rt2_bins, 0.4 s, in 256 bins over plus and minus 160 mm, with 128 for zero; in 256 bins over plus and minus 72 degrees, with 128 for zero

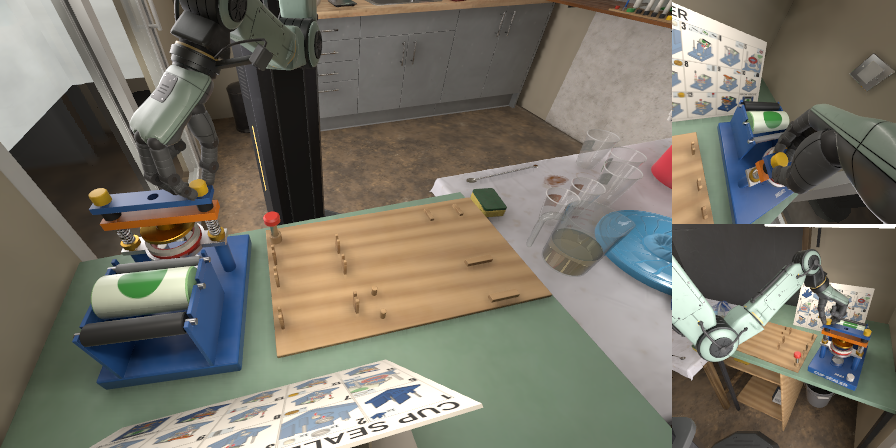R 385 -446 1031, 0 1 -100, 20 -98 -1, 17, tips 18 37 148, 31 75 150, 8 72 149, -14 51 68. Camera 850 -519 1328, -57 44 -69, 62 79 -1

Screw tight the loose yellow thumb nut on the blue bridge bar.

0 128 128 128 128 127 69 250 128 128 128 128 128 128 128 128 128 128 128 128
